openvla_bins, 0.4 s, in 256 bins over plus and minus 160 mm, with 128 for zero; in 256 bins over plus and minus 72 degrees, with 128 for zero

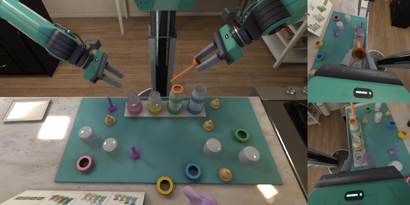R -128 -84 632, 72 43 55, -2 80 -60, 40. L 150 -131 557, -69 42 59, 2 -80 59, 41. Base. Camera 668, -2 -60 -80

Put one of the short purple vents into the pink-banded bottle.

107 141 155 128 105 146 92 139 127 134 127 152 110 81 128 128 128
